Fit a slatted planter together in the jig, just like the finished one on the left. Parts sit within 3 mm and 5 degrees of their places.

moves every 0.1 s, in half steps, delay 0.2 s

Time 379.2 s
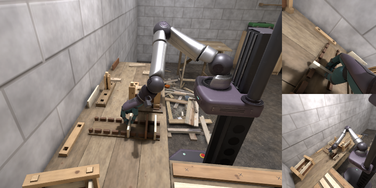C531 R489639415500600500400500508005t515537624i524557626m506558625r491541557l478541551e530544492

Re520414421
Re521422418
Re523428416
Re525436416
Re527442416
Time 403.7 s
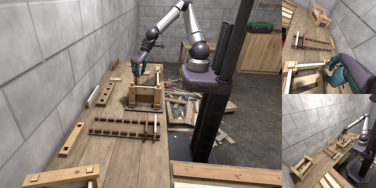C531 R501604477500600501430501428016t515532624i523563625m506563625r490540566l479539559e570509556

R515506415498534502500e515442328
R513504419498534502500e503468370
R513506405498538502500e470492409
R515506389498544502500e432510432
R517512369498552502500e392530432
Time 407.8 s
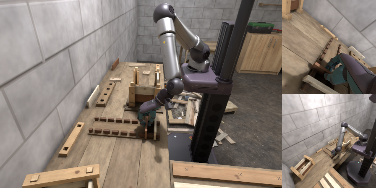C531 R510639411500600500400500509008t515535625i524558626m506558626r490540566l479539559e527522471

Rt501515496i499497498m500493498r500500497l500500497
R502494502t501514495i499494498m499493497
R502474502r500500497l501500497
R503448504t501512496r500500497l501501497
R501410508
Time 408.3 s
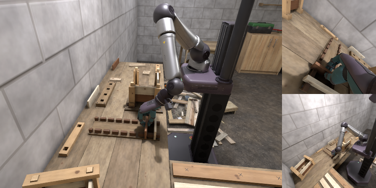C531 R510639411500600500400500509006t515537624i523558625m507558626r490540564l479539557e527522471

R502378516500504500500r500500497l500500498e546428558
R503358534500512500500r500501497l500500498e559418575
R503352554500522500500e572416583
R503362582500532500500e585416587
R504378606500542500500r500501498l500501499e595420588
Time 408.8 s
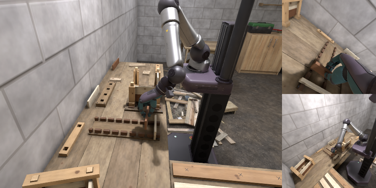C531 R510625412500600500401500510005t515537624i524558625m506558626r490540560l479540554e534512479

R503400629500550500500e602428583
R503420645500558500500e609438576
R503440657500562498500r500501499l500501499e612448564
R504456663500564498500
R504470667500566498500
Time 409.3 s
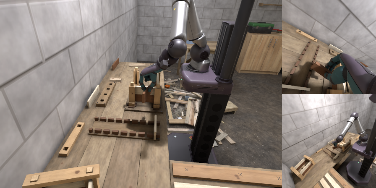C531 R511601430500600499406500534005t515537624i524558625m506558626r490541557l478541552e553496496

R505478669502568498500
R503484669502568498500
R503484671502568498500
R503484671500568500500
R505484671500568500500
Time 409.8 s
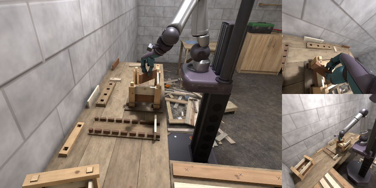C531 R511593465501600499432501574005t515537624i524558625m506558626r490542556l478542551e575489504

R505484671500568500500
R505486669502568498500
R504490665502566498500
R503496659502564498500
R502514637502554500500
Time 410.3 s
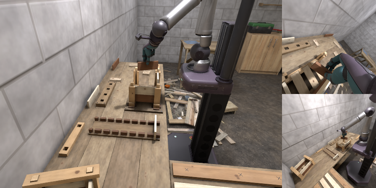C531 R511590497501600498472502596005t515537624i524558625m506558626r490542556l478542551e588488502

R503532611502544500500
R504544572502528500500
R504544542
R502532518t500511496m500492496r499501500
hold
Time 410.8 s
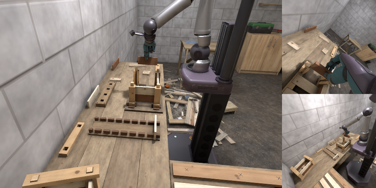C531 R512593523501600498507502600005t515537624i524558625m506558626r490542556l478542551e582488506

hold
hold
hold
hold
hold
R500500500499500496500
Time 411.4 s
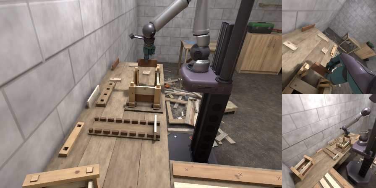C531 R512597525501600499509501600005t515537624i524558625m507557625r490543556l478542551e578489508

R500502500501498492500e484504516
R498502500502496488500
R498504500502496488500
R498506500
R498512500501498494500
R496514501
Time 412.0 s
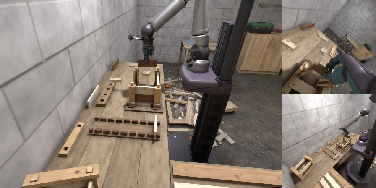C531 R511598525507600500508500600005t515537624i524558625m507557625r490543556l478542551e575489510

R494514501
R494516501
R498520502498500502500
R506524501499500510500
R516524500500500518500
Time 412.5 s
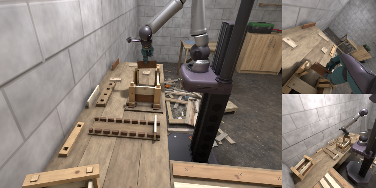C531 R510601525509600500507499600005t515537624i524558625m507557625r490543556l478542551e571490512

R516518500
R512508500502500512500
hold
hold
hold
